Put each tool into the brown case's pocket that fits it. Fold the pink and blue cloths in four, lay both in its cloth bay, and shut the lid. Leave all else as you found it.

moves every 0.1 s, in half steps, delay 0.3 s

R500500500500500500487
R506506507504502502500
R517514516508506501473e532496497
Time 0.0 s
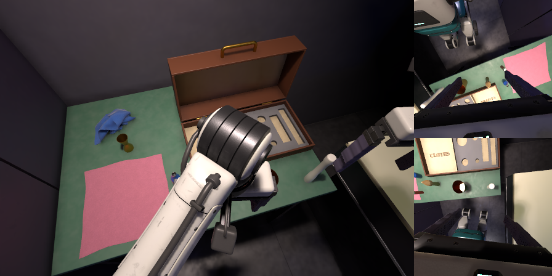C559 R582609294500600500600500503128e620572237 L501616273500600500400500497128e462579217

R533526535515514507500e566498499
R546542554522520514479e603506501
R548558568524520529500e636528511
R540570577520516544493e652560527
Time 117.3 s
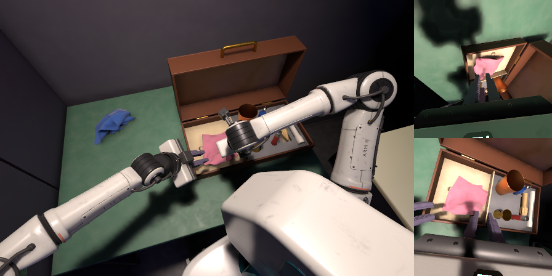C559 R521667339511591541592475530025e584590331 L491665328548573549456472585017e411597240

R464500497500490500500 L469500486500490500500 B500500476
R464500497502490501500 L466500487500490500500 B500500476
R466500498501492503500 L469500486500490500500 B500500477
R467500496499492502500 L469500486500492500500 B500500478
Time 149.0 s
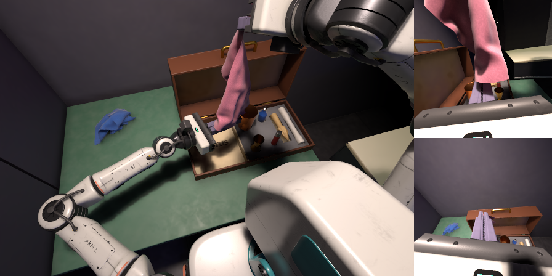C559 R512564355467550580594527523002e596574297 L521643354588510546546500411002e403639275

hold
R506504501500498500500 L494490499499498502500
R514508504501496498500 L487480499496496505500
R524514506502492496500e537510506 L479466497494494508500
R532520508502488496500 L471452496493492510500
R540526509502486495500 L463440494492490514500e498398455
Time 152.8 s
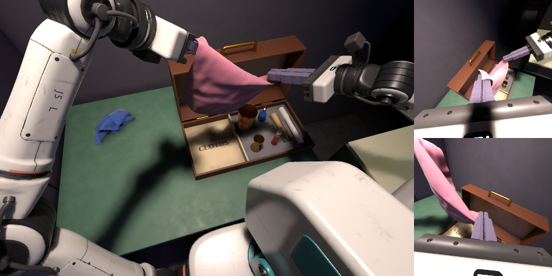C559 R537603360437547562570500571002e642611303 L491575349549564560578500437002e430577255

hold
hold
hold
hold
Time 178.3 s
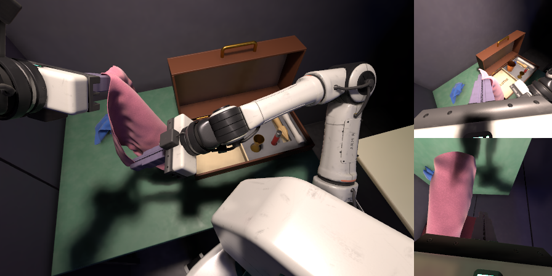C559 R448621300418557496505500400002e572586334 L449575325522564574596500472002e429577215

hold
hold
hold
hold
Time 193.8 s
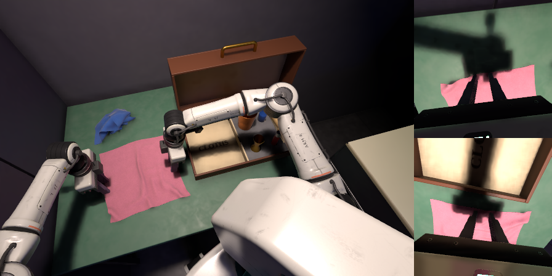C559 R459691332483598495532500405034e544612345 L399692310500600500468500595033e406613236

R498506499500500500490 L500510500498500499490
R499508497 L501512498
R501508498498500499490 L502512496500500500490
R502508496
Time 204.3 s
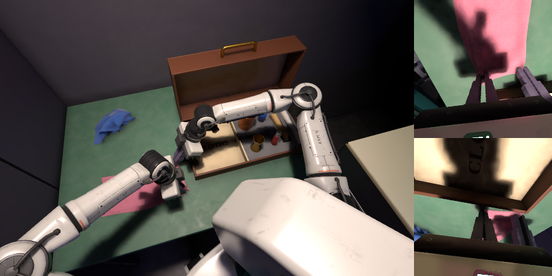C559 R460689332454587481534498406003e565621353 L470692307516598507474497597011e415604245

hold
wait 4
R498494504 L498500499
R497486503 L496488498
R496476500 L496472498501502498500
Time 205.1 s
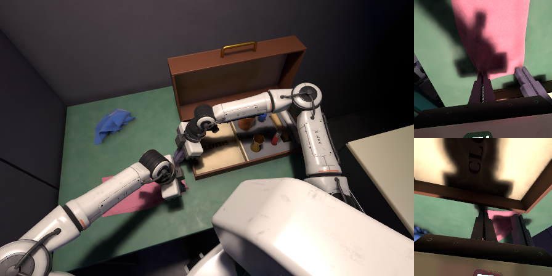C559 R460689332454587481534497406003e565621353 L470692308516598508474497597003e416604245

R496466498 L497456497503502499500
R499450497498504499500 L493442497505506498500
R501436494495510498500 L491430496507512499500
R502424490491516496500 L486418492510518498500
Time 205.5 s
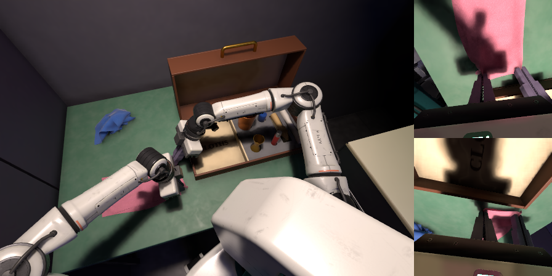C559 R460685332454587481534497406003e565620353 L469688308517598508475496597003e415603244

R504414486487522494500e501452483 L483410488510522498500
R504406486487526494500 L480404486512526499500
R507402485485526493500 L480402486513528501500
R508402486484528493500 L482402487514530502500
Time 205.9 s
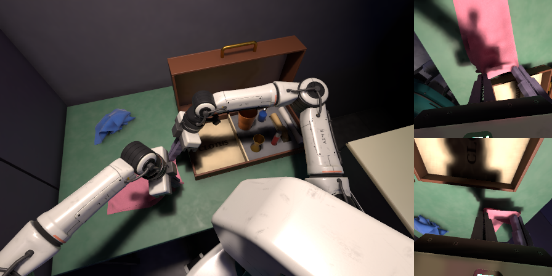C559 R460673331454587481527493404003e566615351 L467674307519597512483491598003e413600237

R513404486484530493500 L483404490516532503500
R518410484484532493500 L488408492515536505500
R528414482480536491500 L495412498517540506500
R539418482478542490500e526456472 L502418501518544508500e511484496
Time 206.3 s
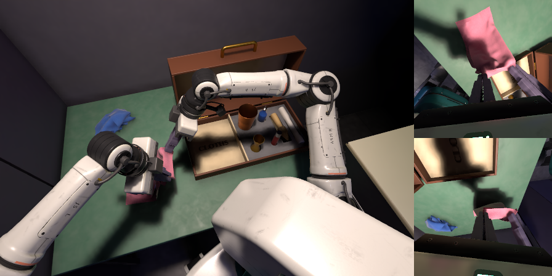C559 R462649328454587481503480402003e566604347 L463650304522596519506479598003e411597227

R545420483476544489500e534456469 L504422502520548509500e513484501
R548422482475546488500 L507420503520550509500
R546424481475546488500 L506424505520548509500
R543430482478542490500 L506430505519544511500
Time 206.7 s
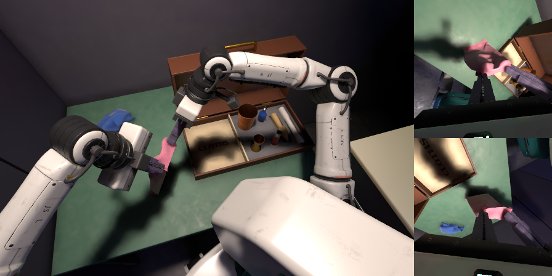C559 R468631324454587481474466410003e570595341 L462631303524594524537468587003e412595225

R538438484480536491500 L505438504519538511500
R527456488485526493500 L505456504514528508500
R516474494491516496500 L503472503509518504500
R508488497495508498500 L502486501
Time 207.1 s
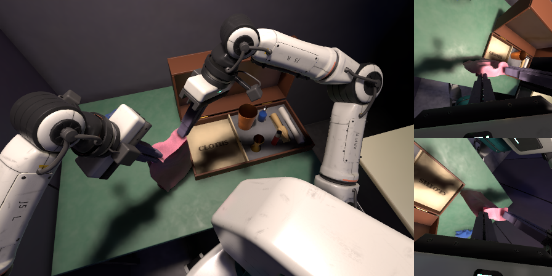C559 R478615320454587481444455430003e577587335 L463615304526592529567461563003e415592227

R504494500498504499500 L500494500502502501500
R500498500
hold
hold
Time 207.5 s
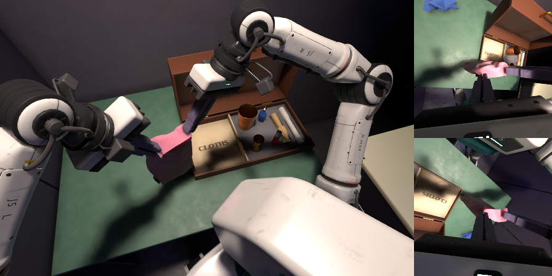C559 R482609319455587480435453440003e579585332 L464609304527591532575459553003e417591228

hold
hold
hold
hold
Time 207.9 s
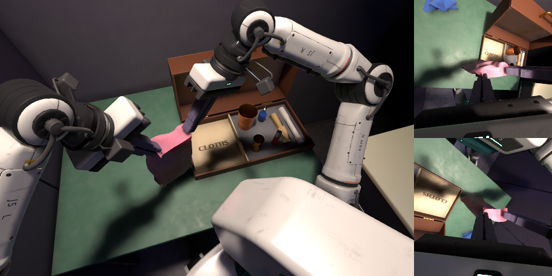C559 R482609319454587480435453440003e579585332 L464609304527591532575459553003e417591228

hold
hold
hold
hold
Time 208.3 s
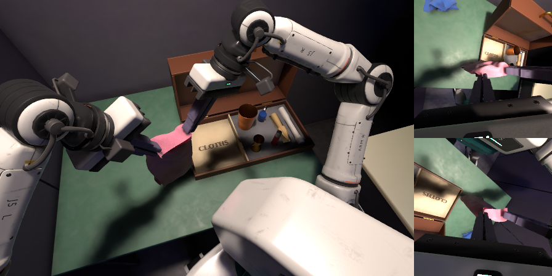C559 R482609319454587480435453440003e579585332 L464609304527591532575459553003e417591228

hold
B500500498
B500500490
B500500475
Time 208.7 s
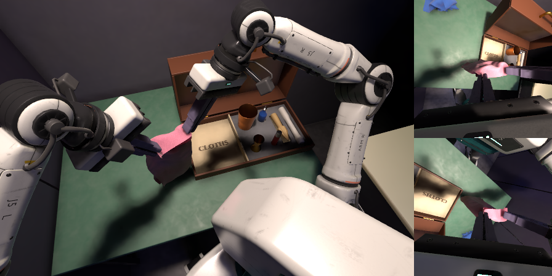C559 R481609319454587480435453440003e579585332 L464609304527591532575459553003e417591228

R502500501 L502500501 B500500459
R504500502 L504500502 B500500445
B500500436
R502500501 L502500501 B500500432
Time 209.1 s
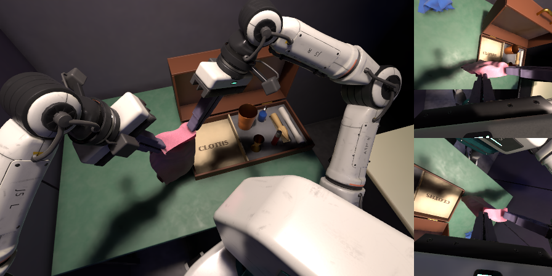C559 R486609321454587483432453443003e582585330 L467609308529591530577459549003e416591232

L500500500500502500500 B500500433
L500500500 B500500439
B500500448
B500500461
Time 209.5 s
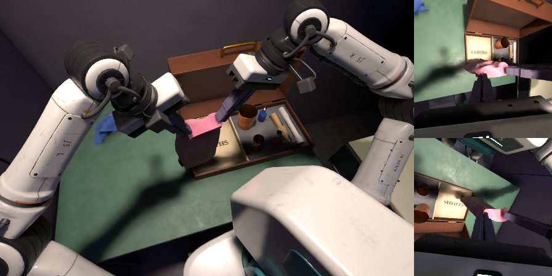C559 R504609328451587492423453458003e600585319 L483609318534591524585459533003e418591253

B500500477
hold
R496500500 L496500500500498500500
hold
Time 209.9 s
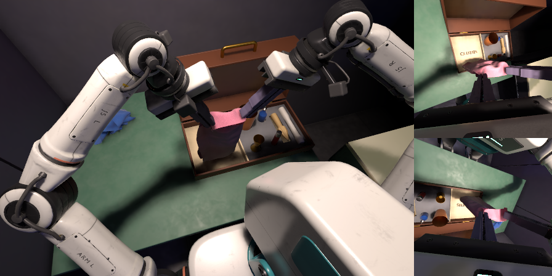C559 R518609331450587499418452469003e613585307 L496609324537591519589460520003e423591271

R500500500
hold
hold
hold
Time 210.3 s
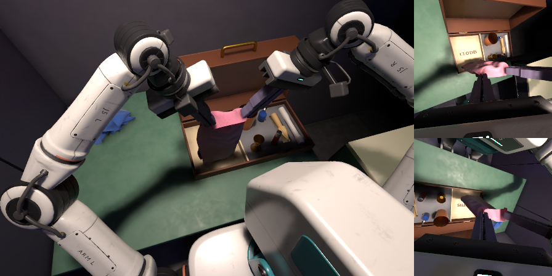C559 R518609331450587499417453469003e613585306 L496609324537591519589460520003e424591272

hold
hold
hold
hold
hold
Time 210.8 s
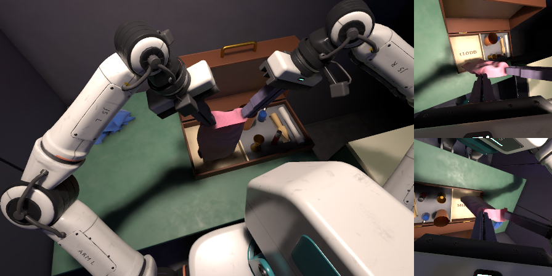C559 R518609331450587499417453469003e613585306 L496609324537591519589460520003e424591272

R502506496 L502506496502500501500
R506514492499502497500 L506514492
R508524486500504496500 L508522486503500503500
R512532483500504496500 L510532483503502508500
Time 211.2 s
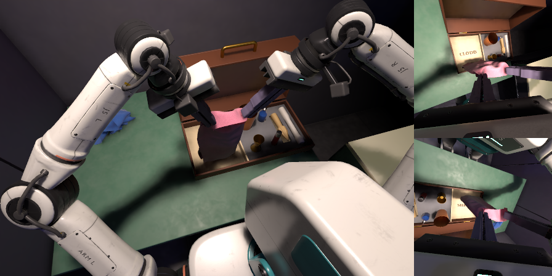C559 R518609330450587499417453469003e613585306 L496610324537591519589460520003e424591272

R511538485499504493500 L510538487504504511500
R509542495499506493500 L506542496504504511500
R500544511499508493500 L500544511504504511500
R495542526501508494500 L495544526506502511500
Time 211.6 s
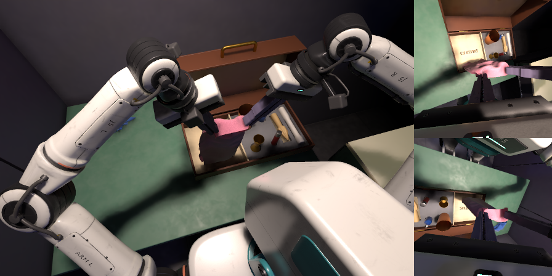C559 R520615327453588500415455472003e616586305 L498615321533592521591463518003e422591271

R489540539501506494500 L488540541505502509500
R487536549503504497500 L486536551506500507500
R485534557504502500500 L482532558506500505500
R485532561505500502500e487510518 L483532561507498503500
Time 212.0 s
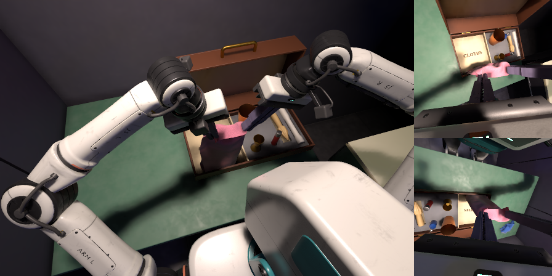C559 R520624331458591503412460476003e616587306 L498625325526594524594470515003e422593272

R482532564506500505500 L483534562509498500500
R480536563507500503500 L480536563509498500500
R482540564507500503500 L480538563508498501500
R484540565507502503500 L482540564510498502500
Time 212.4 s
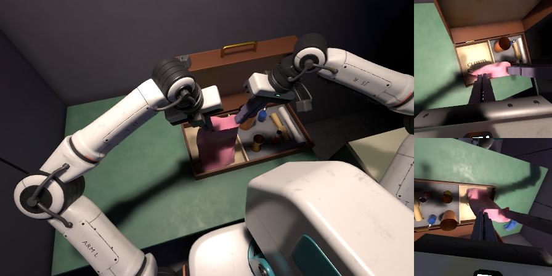C559 R517632343458590506412460476003e613589311 L494632337523593528595472514003e422596276

R484540563506502505500 L484540565510496502500e499518513
R483540562506500505500 L483540562509496500500e501516512
R483542562507500503500 L482540560509498500500
R483542561507502503500 L482542560508498501500
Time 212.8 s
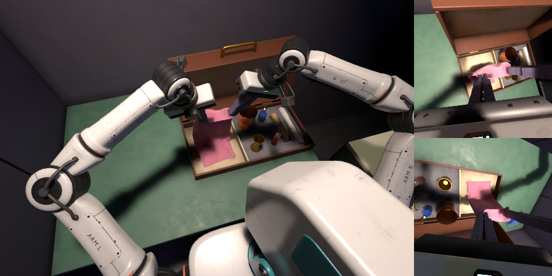C559 R513640357455589510412459474003e609593316 L490641351522591534595472514003e421601280

R484538554507502503500 L484538554508498501500
R487532547505500502500 L487532547508498501500
R491524533504500502500 L490522533506498501500
R493514521504500502500 L493514521
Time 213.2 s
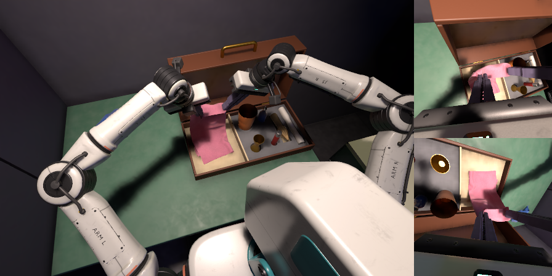C559 R509649371453587514413458473003e605599321 L486650365521590539595472514003e422605284

R498506510 L498508510
L500502504502500501500
hold
R500500500
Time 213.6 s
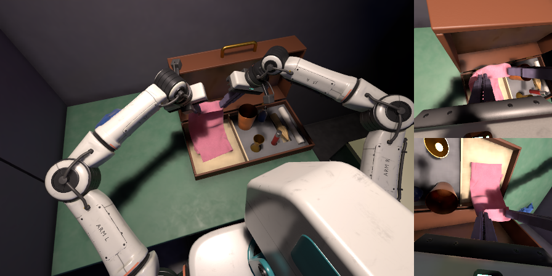C559 R507654377452586516414458471003e602603324 L484654371520588542595472514003e423609286

hold
hold
R501504494 L501504494
R500510485498500499500 L500510485499500497500
R503520475497500497500e507492494 L503520475495500496500
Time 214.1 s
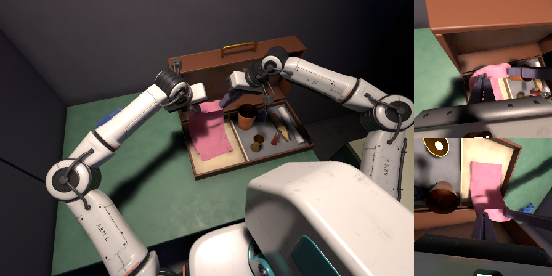C559 R507654377452586516414458471003e602603325 L484654371520588543595472514003e423609286

R505530465494498495500e504492495 L507530466493502492500
R509538456489498491500e501498498 L511538457490502489500
R511544452486498487500 L513544453485502484500
R511548452483496484500 L513546451481504485500
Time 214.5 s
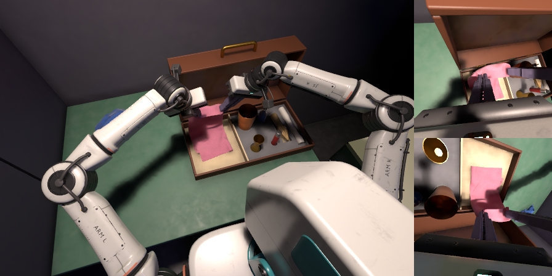C559 R508657373454587515413459472003e603602324 L485657367522588541594470514003e421610285

R513550453481496483500 L514548454479504484500
R512550455481496483500 L514548456479504484500
R511550457483496484500 L512548459479504484500
R510548463483496484500 L512546464480504482500
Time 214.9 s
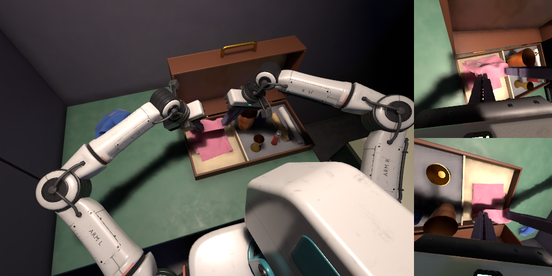C559 R510667363462592504410464474003e602602324 L488667357532590530591462516003e415615283

R510546467483498484500 L510546467480504482500
R508542473483498484500 L508540473479504484500
R508536477485496484500 L505534478479504484500
R507528484485496484500 L503528484480504486500
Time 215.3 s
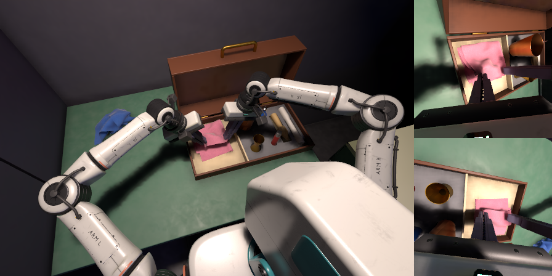C559 R512678354474596491407472476003e597605327 L490677349544588516586453520003e411623282

R506520487487498485500 L501522487482502487500
R504514491492498488500 L503512493486502492500
R502508495497498492500 L502506496492502494500
R503504499 L501504498
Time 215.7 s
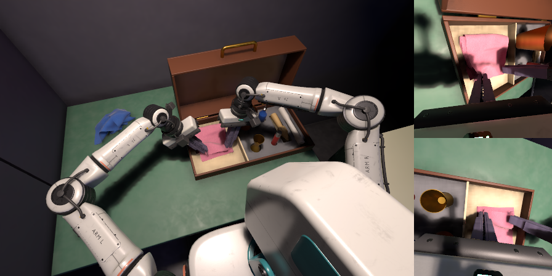C559 R514685350486597480405481476003e591608329 L491684344554584501581447526003e410630283

R502504501498500499500 L498502499498500499500
R500502500
hold
hold
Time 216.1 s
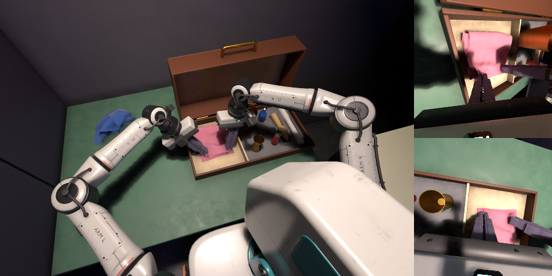C559 R514686349491597477404485476003e586610330 L492686344558582496579446528003e411633284

hold
R500498500500500500512 L500498500500500500527
R500498500500500500527
R500498500 L500498500
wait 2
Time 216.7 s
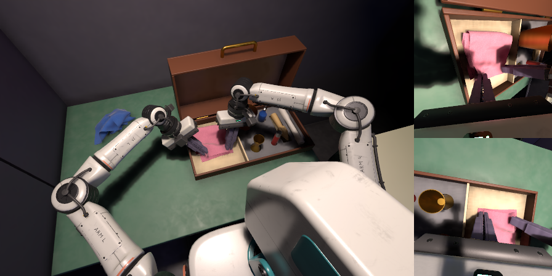C559 R514687349491597476404485476003e586610330 L491685343558582496579446528003e411633284

L500498500
L500492500
L500484500
L497464501
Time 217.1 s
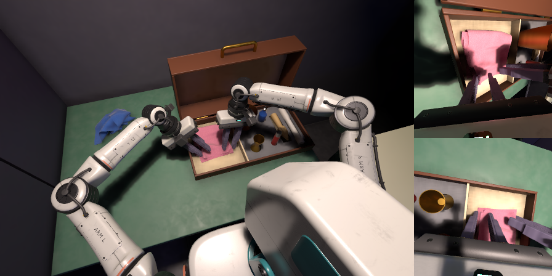C559 R514686349491597476404485476030e586610330 L491685343558582496579446528030e411633284

R500498500 L489446506e504470500
R501496498 L469444515501500503500
R501492498 L445452524502502505500
R501492498 L421472534501504507500
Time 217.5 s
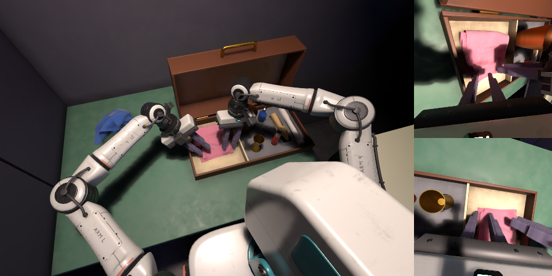C559 R514686349491597476404485476030e586610330 L491681344558582496579446528030e411631284

R499490497 L403492544503504508500
R500482491 L393504546503504508500
R502474486 L389506546502504510503
R502468486 L389508542507506510500
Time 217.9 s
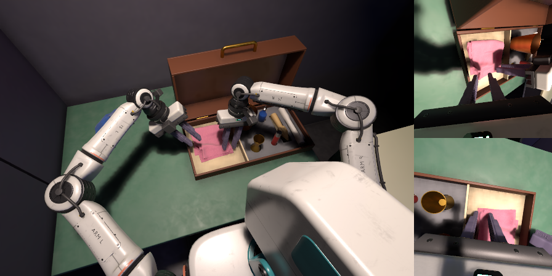C559 R514685349491597476404485476030e587609330 L480671349555584496581448527030e412626284

R501468483 L387508537511506509500
R503464475 L381508525517510510500
R506460468e512468483 L381508516521512512500
R506456463e513468482 L380508509525514512500
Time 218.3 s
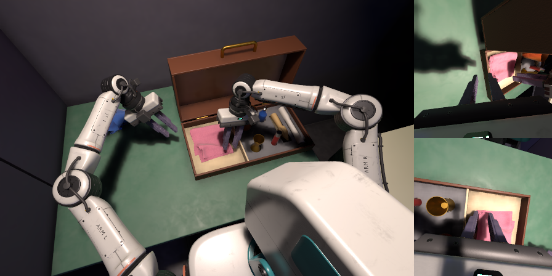C559 R515680346490597477404485476030e588606328 L456672358550587496585452522030e415626287

R506456463 L378508504527516512500
R505462465 L376508503526516516500
R505466465 L378508504527516519503
R507470466 L377512501530516525500
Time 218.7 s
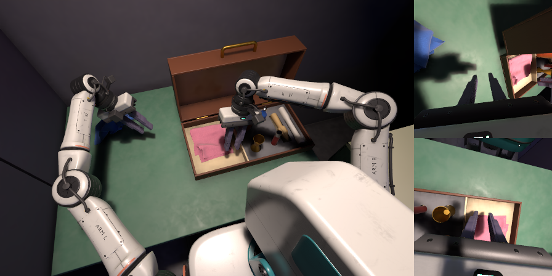C559 R516671340490597477404485476030e591600325 L431673362544590506589456507033e414627286

R506472468 L375516500530516531500
R503476475 L384516500526514536500
R504484482 L400516498521512536500
R501488487 L427512497515508531500
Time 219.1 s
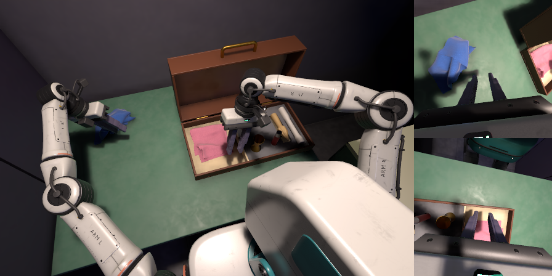C559 R517664332490597477404485476030e594596322 L404675363533592520594469488033e409627281

R501490487 L452508498506506520500
R501494492 L476504500502502510500
hold
L497502501501500503500
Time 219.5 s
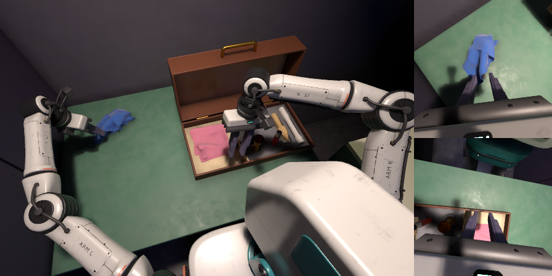C559 R517660328490597477404485476030e595594320 L382679362513594532597495476036e403629272

hold
L500500500500500500500
hold
L500500500500496500500
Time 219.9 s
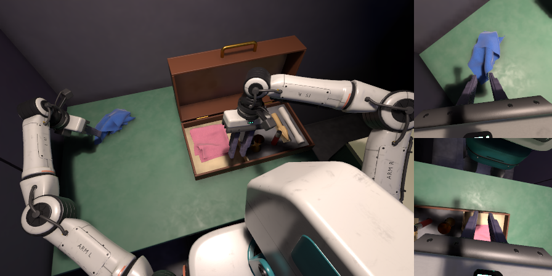C559 R518659326491597476404485476030e596593320 L379679362509594533597500475036e402629272

L498502504503480499500e492494483
L496502505505458498500
L490504507507432499500
L488508508510414502500
